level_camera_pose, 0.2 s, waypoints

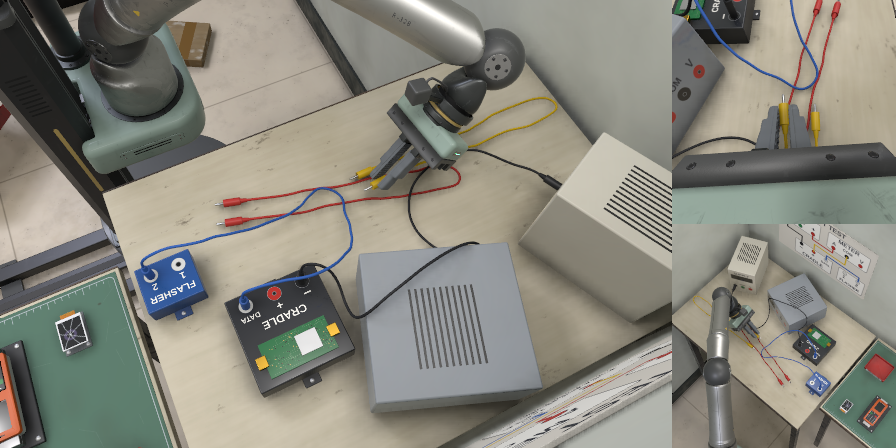R 79 705 412, -59 71 -38, -53 1 85, 11. Base. Camera 757, 1 90 43, 100 -1 0
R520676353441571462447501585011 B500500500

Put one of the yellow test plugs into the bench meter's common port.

R520672350440571462447501585000
